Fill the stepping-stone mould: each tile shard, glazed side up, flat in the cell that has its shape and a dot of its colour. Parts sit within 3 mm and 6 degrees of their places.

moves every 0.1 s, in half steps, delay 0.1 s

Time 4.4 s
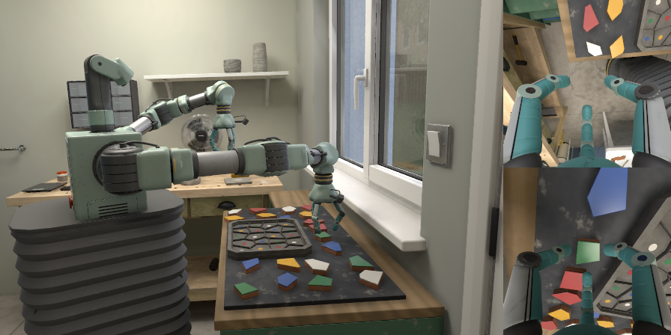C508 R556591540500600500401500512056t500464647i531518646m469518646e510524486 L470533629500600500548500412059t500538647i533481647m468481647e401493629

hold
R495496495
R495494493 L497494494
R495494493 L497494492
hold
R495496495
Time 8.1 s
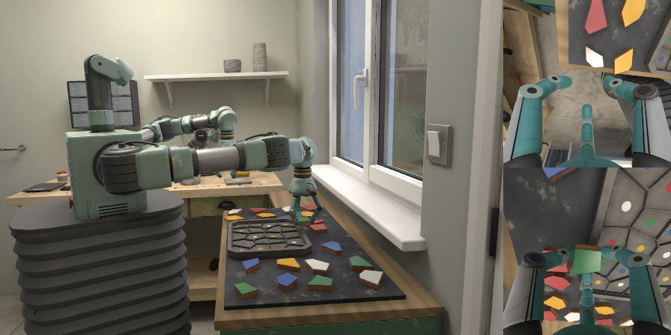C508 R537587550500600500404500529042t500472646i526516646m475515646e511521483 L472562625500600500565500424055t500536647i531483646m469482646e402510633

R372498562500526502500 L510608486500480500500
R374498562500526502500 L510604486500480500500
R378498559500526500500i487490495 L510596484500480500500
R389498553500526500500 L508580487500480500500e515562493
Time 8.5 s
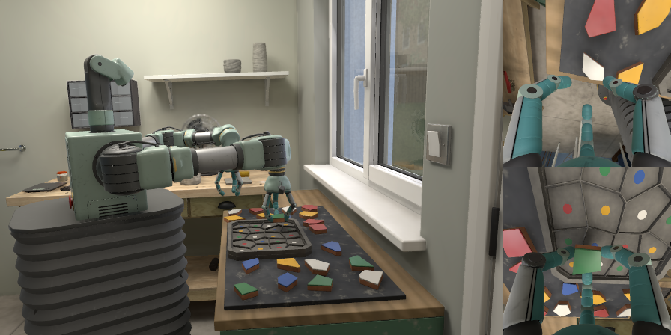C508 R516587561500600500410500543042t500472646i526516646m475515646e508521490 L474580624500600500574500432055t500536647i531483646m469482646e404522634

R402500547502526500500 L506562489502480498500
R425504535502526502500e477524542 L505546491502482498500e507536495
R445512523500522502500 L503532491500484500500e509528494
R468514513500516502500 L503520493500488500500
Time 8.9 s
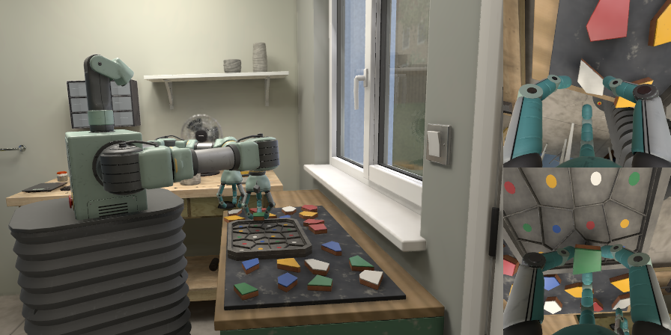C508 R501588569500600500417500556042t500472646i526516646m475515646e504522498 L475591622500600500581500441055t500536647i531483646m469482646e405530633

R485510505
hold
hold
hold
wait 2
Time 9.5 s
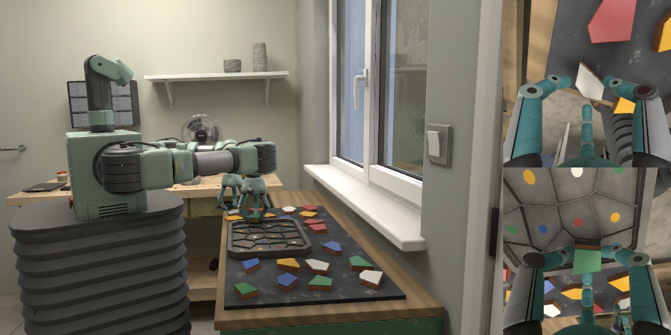C508 R498589571500600500420500560042t500472646i526516646m475515646e503525500 L475593622500600500583500444055t500536647i531483646m469482646e406533633

hold
R502496498
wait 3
R500504498500500498500 L499506496
R500510498500502498500i487489495 L499516494
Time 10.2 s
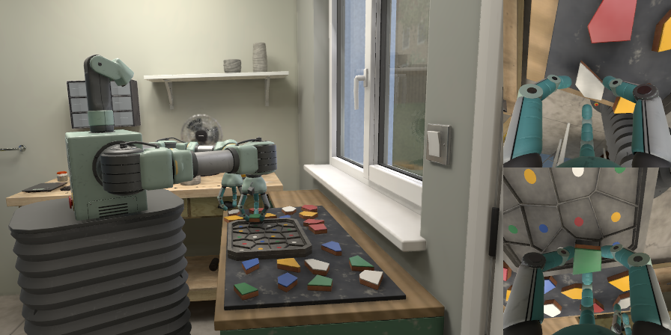C508 R498589571500600500420500560042t500472646i526516646m475515646e503525500 L475593622500600500583500444055t500536647i531483646m469482646e406533633

R500514498 L499522494
R500512498 L499520496
hold
hold
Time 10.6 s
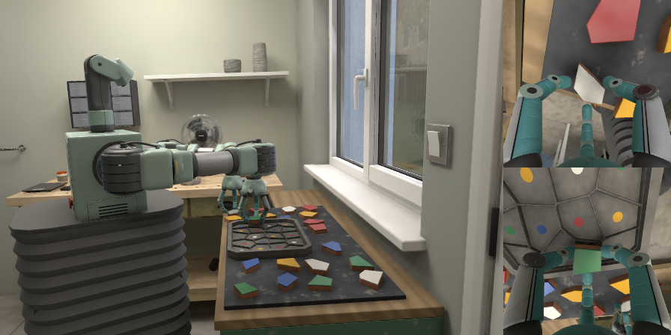C508 R499592571500600500421500561042t500472646i526515647m476515646e502527501 L475597622500600500583500444055t500536647i531483646m469482646e406534633

hold
L497498496
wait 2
Rt500505498i493495497m506496498 L500498498t500495500i496502500m504502500
Rt500501500i499500500m501500500
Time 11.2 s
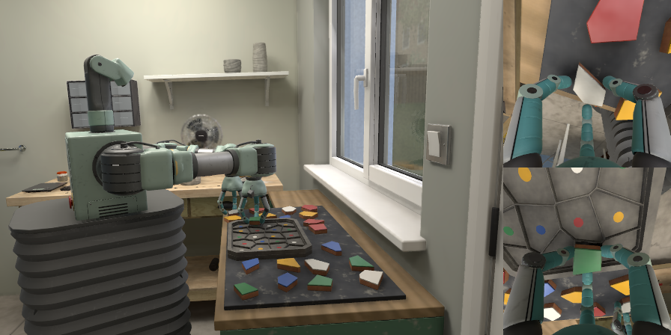C508 R499592571500600500421501561042t500472646i526515647m476515646e502527501 L475598622500600500583500444055t500535647i531483646m469482646e406535633

Rt500499500i501501500m499501500 L500500498t500495500m504502500
Rt500498500i502501500m498502500 Lt500495500i496502500m504502500
Rt500498500i502501500m498501500 Lt500495500i496502500m504502500
Lt500500499i499500500m499500500
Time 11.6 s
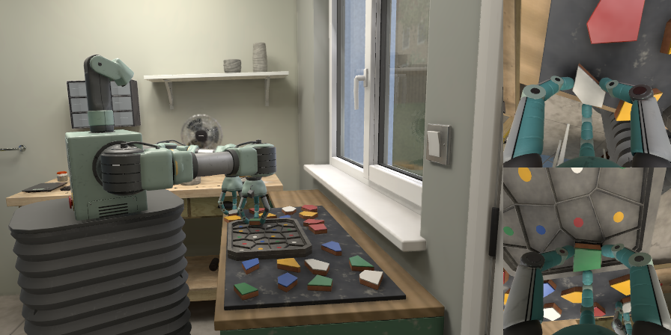C508 R499592571500600500421501561047t500469646i528517647m474516646e502527501 L475598622500600500583500444045t500530647i527485646m473484646e406535633

Rt500499500 Lt500496498i495503498m505504498
Rt500498500m499500500 Lt500492497i490506496m510507496
Rm498500500 Lt500488496i487508494m514509494
Li487507495m513508495
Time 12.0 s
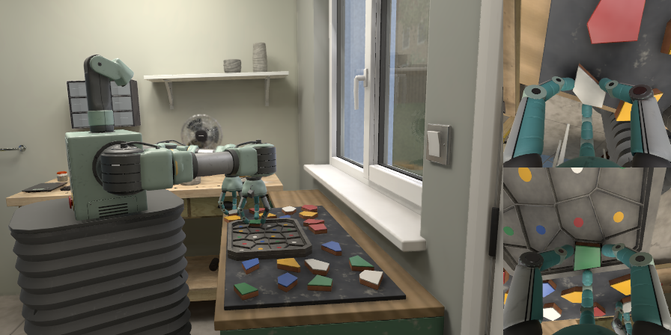C508 R499592571500600500421501561049t500468647i529517647m473516646e502527501 L475598622500600500583500444043t500529646i525485646m474485646e406535633

R499494496
R499486496 Li488507496
R499478492
R495474485
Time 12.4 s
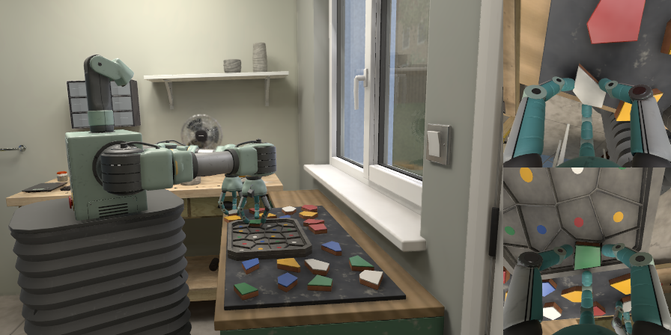C508 R499591571501600500421501561051t500467647i529517647m471516646e502527501 L475598622500600500583500444042t500529646i525486646m475485646e406535633

R495474470
R492482451
R491490435
R488496429
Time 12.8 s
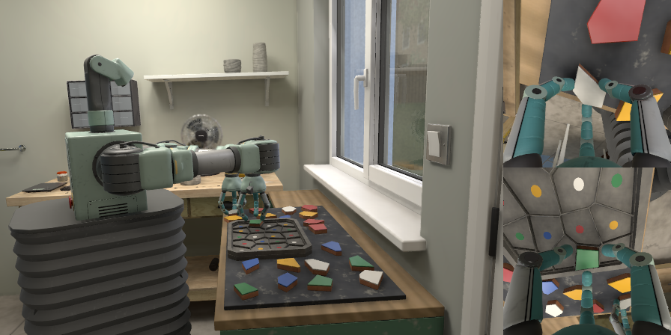C508 R498588566501600500421501561051t500467647i529517647m471516646e504524497 L475598622500600500583500444042t500529646i525486646m475485646e406535633

R489496435
R492498451
R494498466
hold
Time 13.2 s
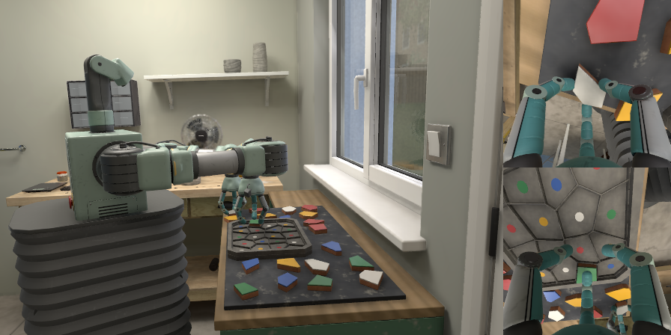C508 R496588556501600500421501561051t500467647i529517647m471516646e509524488 L475598622500600500583500444042t500529646i525486646m475485646e406535633

hold
hold
R499500496
R499514496
R499526496
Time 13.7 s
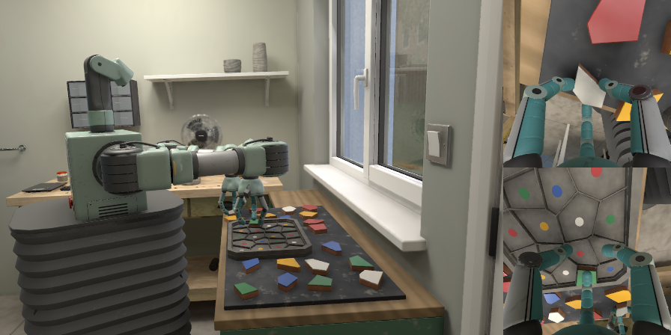C508 R496588555501600500421501561051t500467647i529517647m471516646e510524486 L475598622500600500583500444042t500529646i525486646m475485646e406535633

R500528498
R500520500
R498510502
R499502504
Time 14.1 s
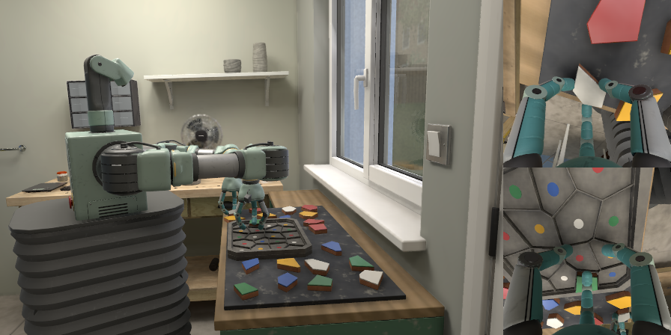C508 R496592555500600500421500561051t500467647i529517647m471516646e510527486 L475598622500600500583500444042t500529646i525486646m475485646e406535633

R501498506
R501498506
Li489508495m512509495
R500494500
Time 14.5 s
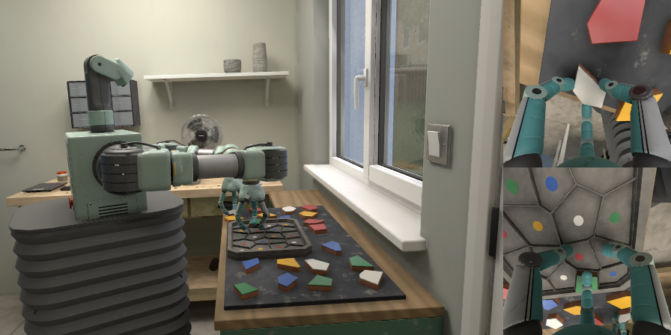C508 R496593557500600500421501561050t500467647i529517647m472516646e509528487 L475598622500600500583500444042t500529646i525486646m475485646e406535633

R499478492m499501501
R496462488
R496464488
hold
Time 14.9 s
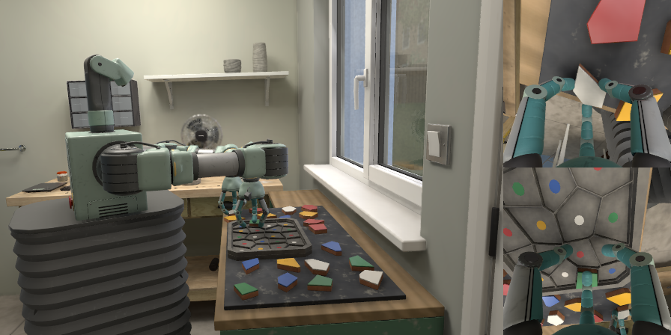C508 R496589556501600500421501561051t500467647i529517647m471517647e509526487 L475598622500600500583500444042t500529646i525486646m475485646e406535633

hold
hold
hold
R504496485500504500500t500497500i502501500m498501500 L499488496
R511496472502510500500 L499478494
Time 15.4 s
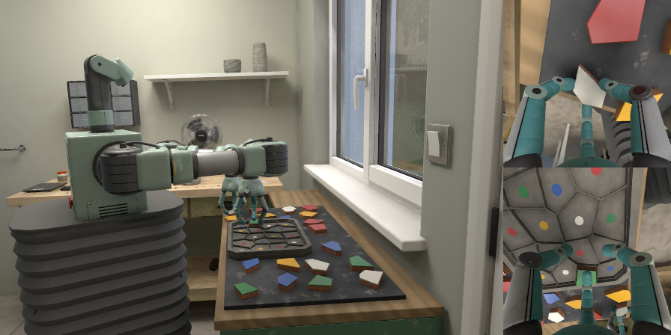C508 R496588556501600500421501561051t500467647i529517647m471517647e510524486 L475598622500600500583500444042t500529646i525486646m475485646e406535633

R522496450502516500500 L500460490500496500500
R529498432500520500500 L501446480500488500500
R536498415500522500500 L503440459500476500500
R542498402500522500500 L506446436500466500500
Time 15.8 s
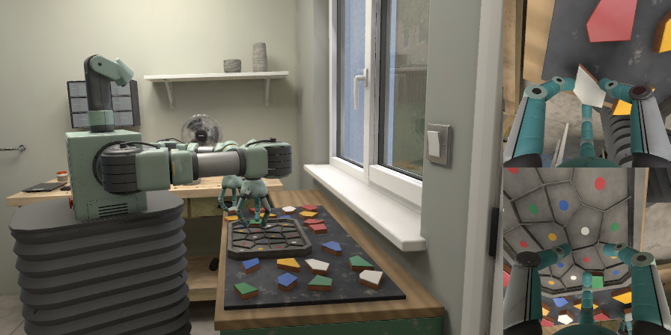C508 R499588549501600500425500567056t500464647i531518647m469518647e512525480 L476593621500600500584500446042t500529646i525486646m475485646e406533633

R545498395500522500500 L509462407500458500500
R547498393500522500500 L511480387500456500500
R547498393500524500500 L515492370500456500500
R549498392500524500500 L516496364500456500500
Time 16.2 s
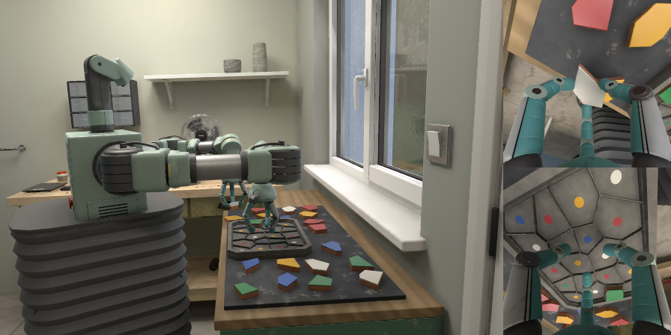C508 R506588533501600500435500576056t500464647i531518647m469518647e516525462 L477587607500600500594500466042t500529646i525486646m475485646e410531631

R547498393500524500500 L515498362500456500500e576532455
R547496393500522500500 L513498360500454500500e579536448
R547496393500522500500 L513498362500454500500
R547498395498522500500 L513498362498454500500m512510495
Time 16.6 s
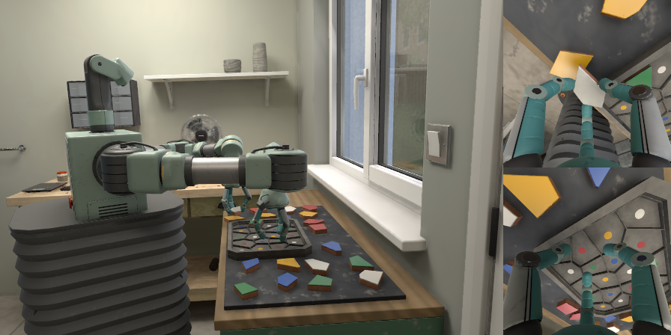C508 R515588515501600501446500584056t500464647i531518647m469518647e516525444 L479587585500600501600500491042t500529646i525486646m475485646e422536624

R547498395498524500500 L515496362498454500500
R545498395498524500500 L515498362498456500500e586510421
R545496395500522500500 L515496362500456500500e583502417
R545496395500522500500 L513498362500456500500e581498412
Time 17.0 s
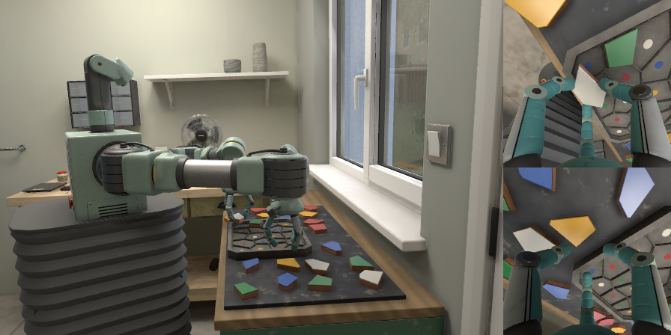C508 R523588497500600500458500591056t500464647i531518647m469518647e513525427 L482587561500600500598500517042t500529646i525486646m474485646e436540612

R547496395500522500500 L513498362500454500500e576498406
R546498397500524500500 L512498364500454498500e571498401
R544502399500524500500 L512498368500454498500e564494400
R541508404500522500500 L512498376500454498500e557494401
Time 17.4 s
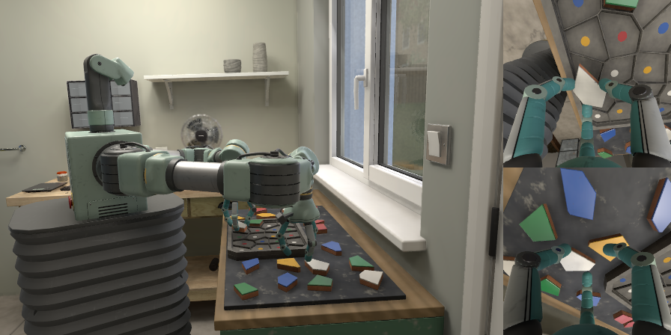C508 R531588479500600501470499595056t500464647i531518647m469518647e507525412 L484587537500600500591500542042t500529646i525486646m474485646e449539597

R536514415500522500500 L510498391498454500500
R531520430498522498500 L509502407498456500500
R522522450498520498500 L505508432498460500500e524504439
R514520465498516498500 L503514455500468498500
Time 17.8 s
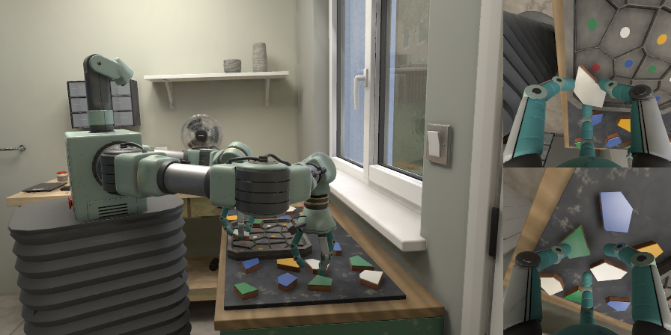C508 R537590463500600501483499599056t500464647i531518647m469518647e501526402 L487587518500600500576500565042t500529646i525486646m474485646e457539581

R505512483500510500500 L498510478500480498500
R501504492500506500500 L498504490
R498500498
hold
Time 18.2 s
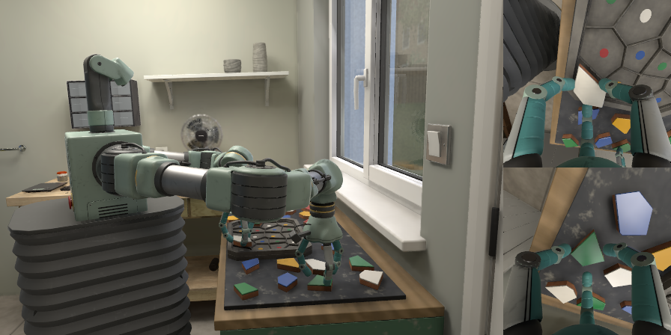C508 R539593459500600500490500600056t500464647i531518647m469518647e500527400 L487589512500600500566500575042t500529646i525486646m474485646e459540576

L496498501500500500500
hold
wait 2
R495496505 L497498505
L495498507
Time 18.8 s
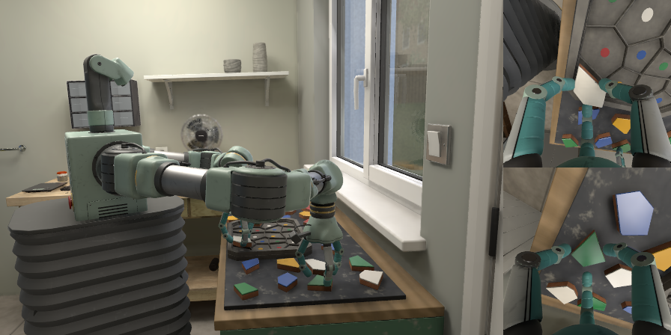C508 R539594459500600500491500600056t500464647i531518647m469518647e500527400 L487589512500600500566500575042t500529646i525486646m474485646e459540575

hold
R496496503
hold
L498496500
hold
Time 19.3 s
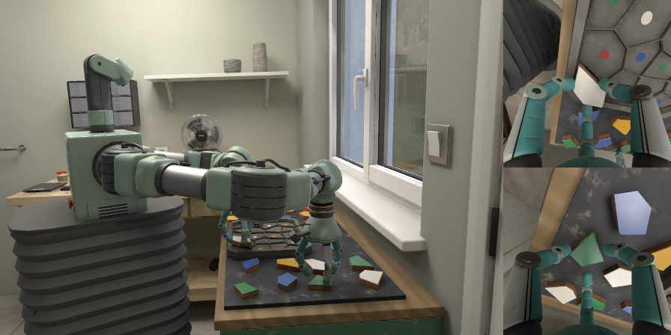C508 R539593459500600500491500600056t500464647i531518647m469518647e500527401 L487589513500600500566500575042t500529646i525486646m474485646e459540576

R498498500 L498498500
R498508500 L496504501
R496516501 L496512499
R496520501 L496514499
R498518500 L498512500
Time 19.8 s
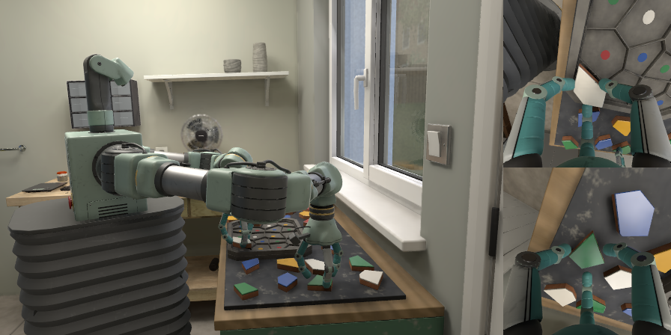C508 R539595459500600500491500600056t500464647i531518647m469518647e500528401 L487591512500600500566500575042t500529646i525486646m474485646e459541576

L498506500
hold
Li490507496
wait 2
R496498503t500505500i495497500m505497500 Lt500492498i493505498m509507497
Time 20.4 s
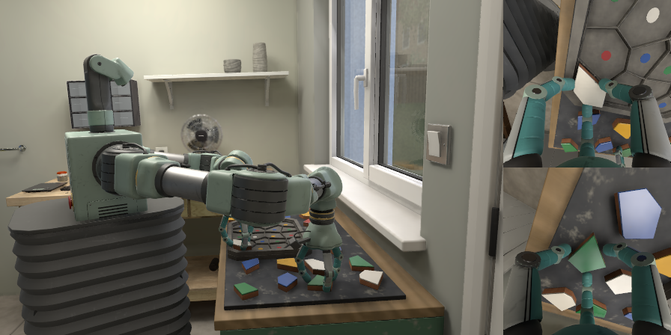C508 R539598459500600500491500600056t500464647i531518647m469518647e500529401 L487592512500600500566500575042t500529646i525486646m474485646e458542576

L496496501t500498499i498502499m503502499
R496500503t500505500i495497500m505497500 Lt500501500i501500500m499500500
R498498500t500505500i495497500m505497500 Lt500502500i502499500m498499500
Rt500502500i495497500m502499500 Lt500502500m498499500
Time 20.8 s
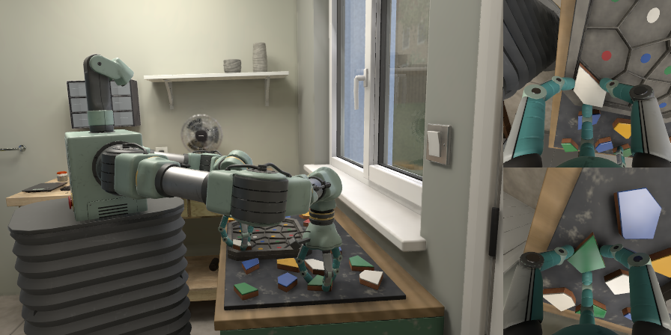C508 R539598460500600500491500600046t500469647i526516647m473516647e500529401 L487592512500600500566500575045t500531647i526486646m473485646e458542576

Rt500502499i496497498m504498498 L498496500i501499500
Rt500506498i491495496m509494496 Lt500502500i501499500
Rt500511496i487492494m515492494 Li501499500m499499500
Rt500512496i486492494m514492494 Li501499500
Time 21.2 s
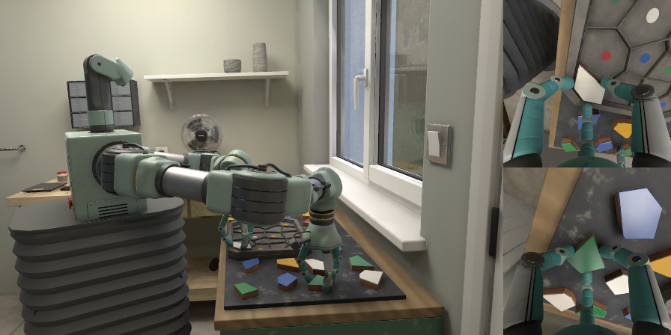C508 R539598459500600500491500600043t500469647i525514646m474515646e500529401 L487592512500600500566500575048t500533647i528485646m472484646e458542576

L496496501t500504500i504497500m496498500
R496488501 L496488503t500509500i508494500m492495500
R496478503 L497480505
R495460509500498500500 L496474515500504500500
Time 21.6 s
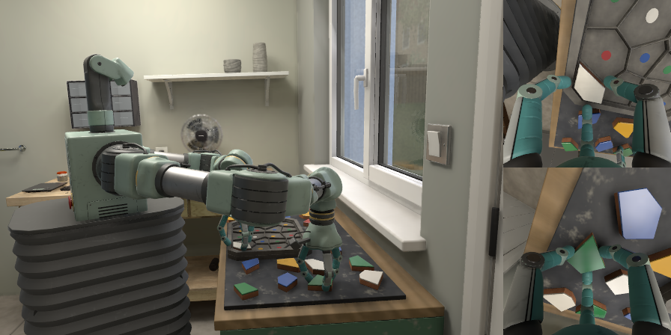C508 R539597459500600500491500600042t500470646i525514646m475515646e500529401 L487591512500600500566500575061t500539647i533481646m467481646e458542576

R495446517500496500500 L493474530500510500500
R492442540500494500500 L491480554500514500500
R488446563500490500500 L486488575500516500500
R485464592500488500500 L484494596500518500500
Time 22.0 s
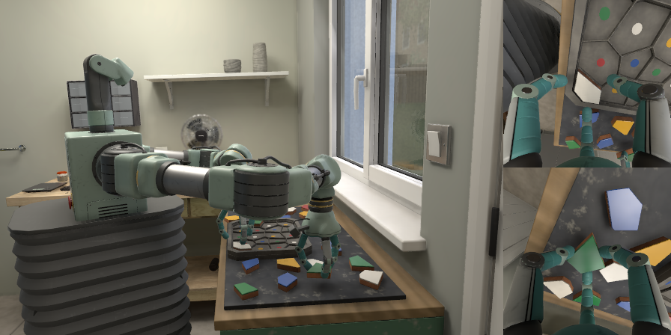C508 R539590463500600500489500599042t500470646i525514646m475515646e501526402 L486588518500600500570500571068t500542647i536479646m464479646e458538580

R483480614500488500500m512491495 L482496609500518500500
R481490629500488500500 L481498615500518500500
R480494635500488498500e545496614 L483498614500518500500
R478496637500488498500 L480498613500518500500
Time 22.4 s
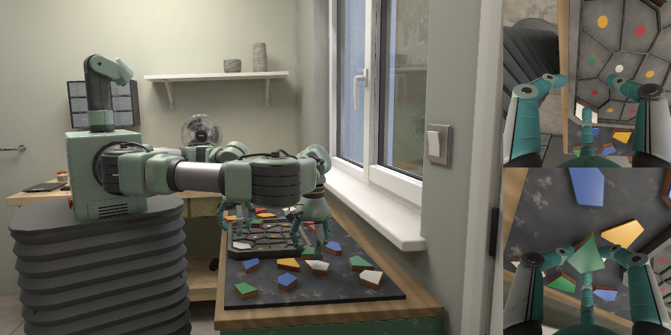C508 R537586482500600500481500598042t500470646i524514646m475514646e508525415 L484588536500600500577500564068t500542647i536479646m464479646e451536595

R478496637500488500500 L482496612500518500500e438494577
R478496637502488500500 L480496613500518500500
R478496637502488500500 L481496615500518500500
R478496637502486500500 L481496615502518500500
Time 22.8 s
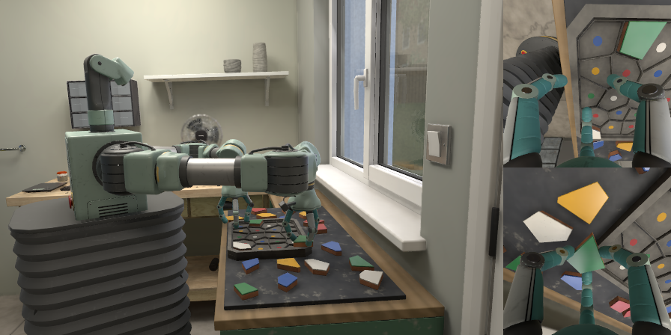C508 R534586505500600500475500597042t500470646i524514646m475514646e514525435 L482588555500600500583500555068t500542647i536479646m464479646e440535609

R479496639500486500500 L483496614502518500500
R478496637500486498500 L483498614500518500500
R478496637500488498500 L482498612500518500500
R480496633502488498500 L482502610500516500500
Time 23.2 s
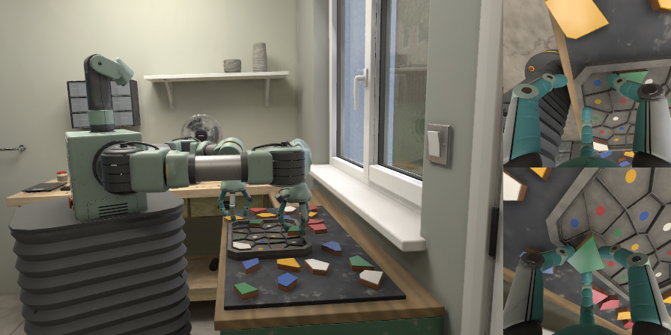C508 R531586529500600500467500594042t500470646i524514646m475514646e516525457 L479588575500600500589500546068t500542647i536479646m464479646e428532620

R481496627502488500500 L483506604502516500500
R484498610502488500500 L485514592500518500500
R485500592500488500500 L487520577500518500500
R489508567500490498500 L489522555500516500500
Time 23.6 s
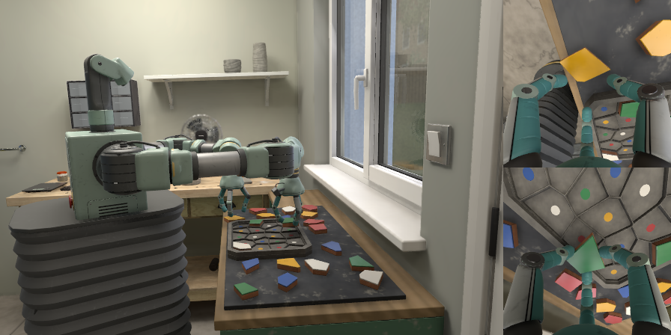C508 R529586550500600500460500592042t500470646i524514646m475514646e512524479 L477589592500600500593500536068t500542647i536479646m464479646e417530628

R493512544502490498500 L492522536502512500500
R495512521 L497514517502508500500
hold
hold
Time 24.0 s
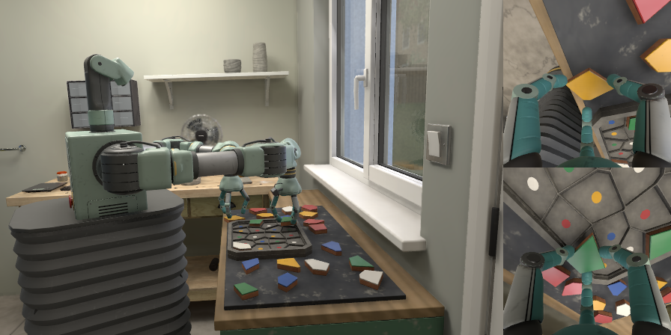C508 R528589558501600500456500590042t500470646i524514646m475514646e508525489 L476593599500600500595500530068t500542647i536479646m464479646e413531630

R497496496500500500500i488492495m512491495
hold
hold
hold
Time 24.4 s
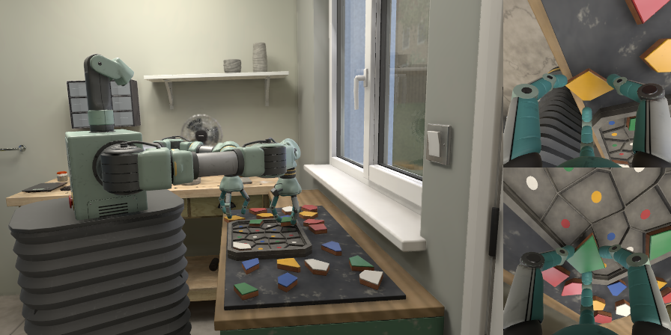C508 R528589558500600500456500590042t500470646i524514646m475514646e508526490 L476593599500600500596500530068t500542647i536479646m464479646e413531630

R499498496
R501498494 L501496494
R501498492
L501496494
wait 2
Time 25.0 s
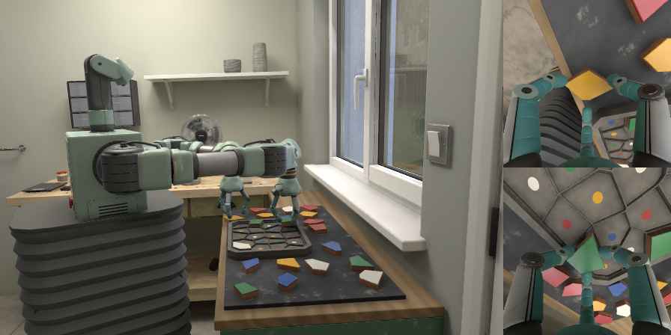C508 R528589557500600500456500590042t500470646i524514646m475514646e508526489 L476593598500600500595500530068t500542647i536479646m464479646e413531630

hold
R498506498 L500508498
R496516499 L499518496
R496522499 L499524496
R497522496500498500500 L499520496
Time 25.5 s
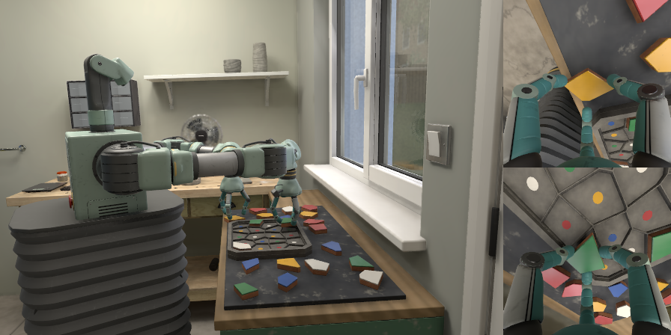C508 R528590558500600500456500590042t500470646i524514646m475514646e508526489 L476594598500600500595500530068t500542647i536479646m464479646e413532629

L500512498
hold
hold
hold
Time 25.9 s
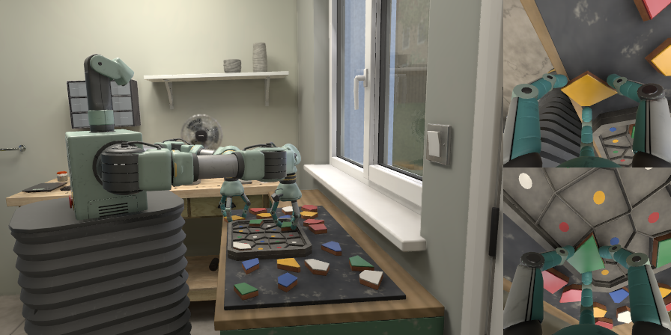C508 R528593558500600500455500589042t500470646i524514646m475514646e508528489 L477597598500600500595500530068t500542647i536479646m464479646e414533629

Rt500509497i491494497m509493497 L497498496t500496500i497502501m503502501
R498496498t500503499i497498499m503498499 L499500496t500495500m504503500
Rt500499500i501500500m499500500 Lt500495500i496503500
Rt500498500i502501500m498501500 L500498498t500495500i496503500m504503500
Rt500498500 Lt500495500i496503500m504502500
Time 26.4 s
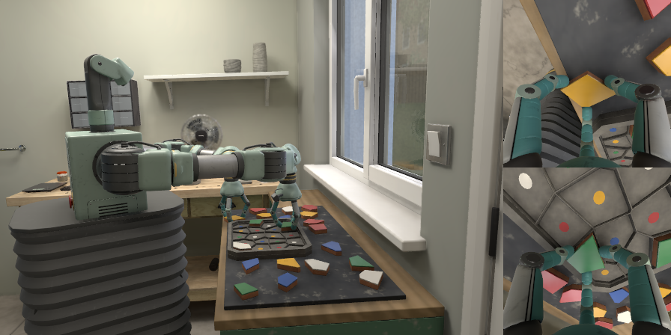C508 R528593558500600500455500589044t500469646i525514646m474515647e508528489 L477598598500600500595500530061t500538647i534480647m467481646e414534629

Lt500499500i499500500m501500500
Ri502501500m499501500 Lt500496499i494503499m506503499
Lt500492497i489506496m511507496
R499492496i502501500m499501500 Lt500489496i485509495m515509495
R500484498 Lt500489497i486508495
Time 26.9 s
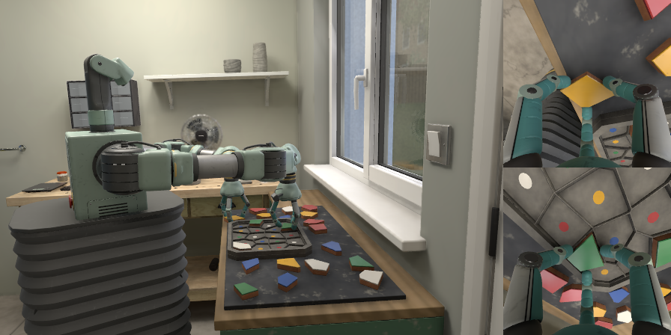C508 R528593558500600500455500589049t500467646i527516646m472516647e508528489 L477598598500600500595500530056t500535647i531482647m468482647e414534629

R498474502 Li487507496
R496466513 Li487506496
R495468529
R494478550
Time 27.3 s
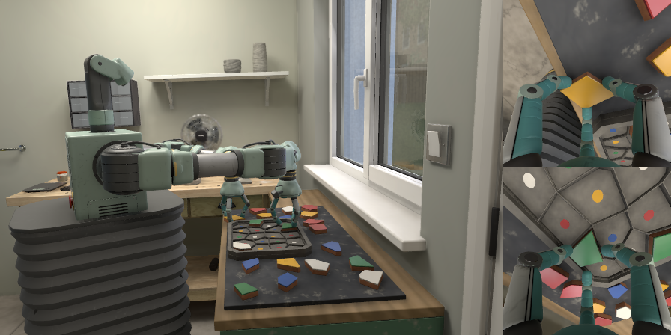C508 R528590558500600500455500589050t500467646i529516646m471516647e508526490 L477598598500600500595500530055t500535646i531483646m469482646e414534629

R494488562
R494494564
R494500552
R496504535
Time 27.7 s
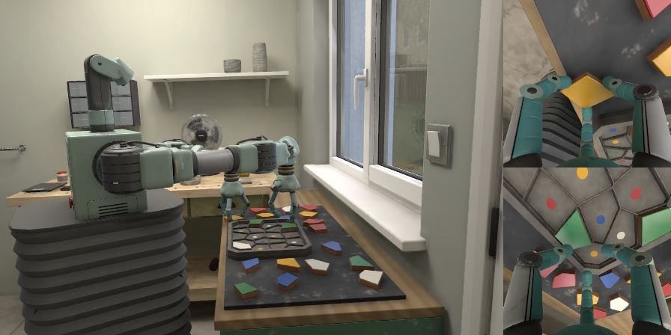C508 R527587568500600500455500589050t500467646i529516646m471516647e501525502 L477598598500600500595500530054t500534646i531483646m469482646e414534629

R495506517
hold
R498500498
hold
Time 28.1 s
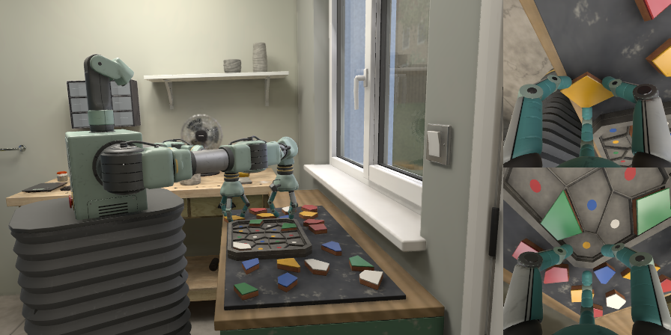C508 R527588573500600500455500589050t500467646i529516646m471516647e496525509 L477598598500600500595500530054t500534646i531483646m469482646e414534629

Li486505496
hold
hold
hold
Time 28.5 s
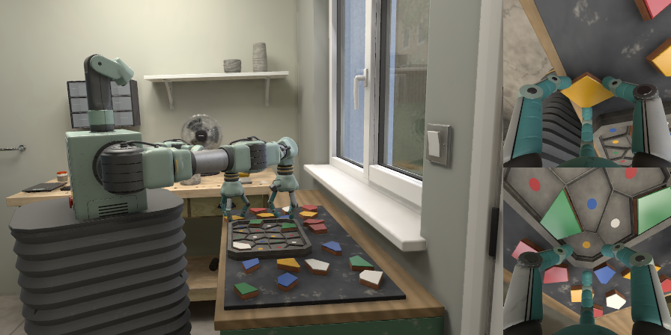C508 R527589574500600500455500589050t500467646i529516646m471516647e496525510 L477598598500600500595500530054t500534646i530482646m468482646e414534629

hold
R497498492
hold
hold
hold
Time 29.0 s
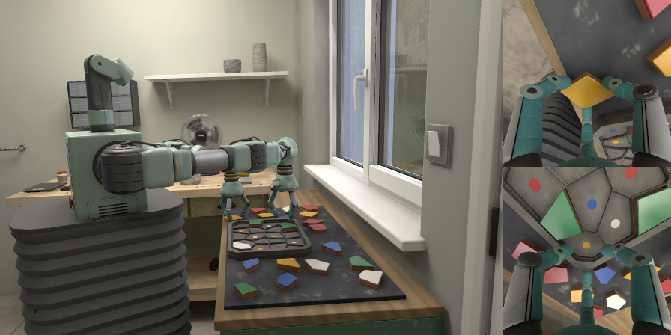C508 R527589574500600500455500589050t500467646i529516646m471516647e496526509 L477598598500600500595500530054t500534646i530482646m468482646e414534629

R497504494
R497512494
R497516494
R495514493
R494508491
